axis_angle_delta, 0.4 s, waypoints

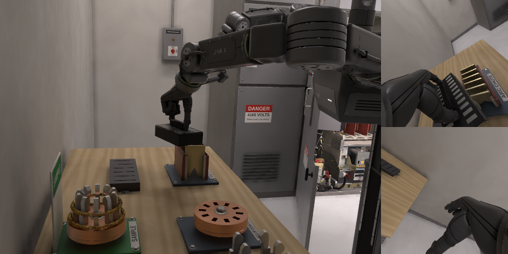R 466 -325 1130, 0 0 -100, 100 0 0, 81, tips 13 -10 103, 18 89 104, 3 90 105, -11 90 102, -24 88 86. L 532 134 1017, 0 0 -100, -62 79 0, 37, tips 13 -6 105, 13 -74 106, 6 -38 53, -9 -36 47, -18 -35 43. Base. Camera 451 1049 1220, 5 -97 -22, -100 -6 4

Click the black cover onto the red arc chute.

left position: -2.8 -5.8 -0.6; rotation: -0.01 0.03 -1.00 18.6; gripper: 2.2; thumb: 0.1 -1.2 -0.1; index: 0.1 1.1 0.0; middle: 0.0 0.0 0.0; ring: 0.0 0.0 0.0; little: 0.0 0.0 0.0
base: 0.0 0.0 0.0
